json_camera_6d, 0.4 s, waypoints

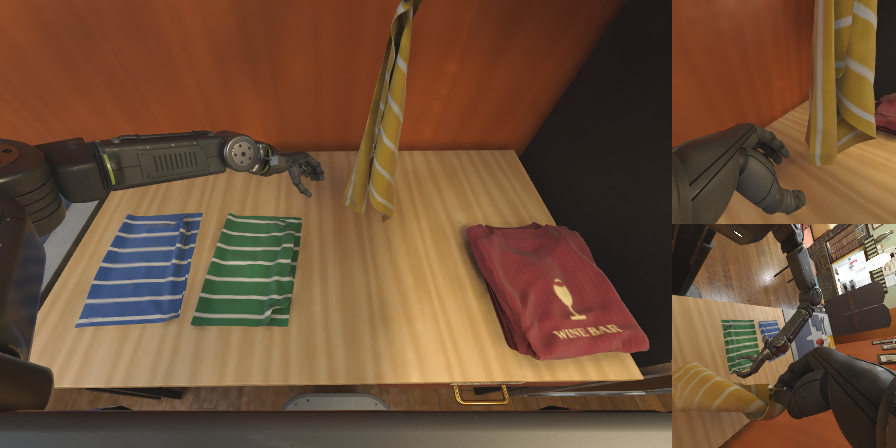R 97 -307 363, 0 20 98, -90 43 -9, 0, tips 13 40 102, 18 47 105, 3 46 104, -11 42 103, -23 43 92. L -52 -92 657, 48 66 58, -41 75 -51, 42, tips 12 -12 105, 18 -67 105, 3 -67 105, -11 -67 102, -23 -69 92. Base. Head 0 54. Camera 1479, 0 -58 -82
{"right": {"position": [0.097, -0.307, 0.363], "rotation": [0.439, 0.881, -0.178, -0.899, 0.429, -0.092], "gripper": 0.000, "thumb": [0.013, 0.040, 0.102], "index": [0.018, 0.047, 0.105], "middle": [0.003, 0.046, 0.104], "ring": [-0.011, 0.042, 0.103], "little": [-0.023, 0.043, 0.092]}, "left": {"position": [-0.052, -0.092, 0.657], "rotation": [0.771, -0.009, -0.636, -0.412, 0.754, -0.511], "gripper": 0.042, "thumb": [0.012, -0.012, 0.105], "index": [0.018, -0.067, 0.105], "middle": [0.003, -0.067, 0.105], "ring": [-0.011, -0.067, 0.102], "little": [-0.023, -0.069, 0.092]}, "base": [0.000, 0.000, 0.000], "head": [-0.001, 0.950]}

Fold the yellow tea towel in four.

{"right": {"position": [0.097, -0.307, 0.363], "rotation": [0.440, 0.880, -0.178, -0.898, 0.430, -0.093], "gripper": 0.000, "thumb": [0.020, 0.072, 0.077], "index": [0.016, 0.024, 0.093], "middle": [0.004, 0.035, 0.099], "ring": [-0.011, 0.042, 0.103], "little": [-0.023, 0.043, 0.092]}, "left": {"position": [-0.022, -0.081, 0.703], "rotation": [0.705, -0.178, -0.687, -0.332, 0.773, -0.541], "gripper": 0.043, "thumb": [0.012, -0.012, 0.105], "index": [0.018, -0.067, 0.105], "middle": [0.003, -0.068, 0.105], "ring": [-0.011, -0.068, 0.102], "little": [-0.023, -0.069, 0.092]}, "base": [0.000, 0.000, 0.000], "head": [-0.002, 0.949]}
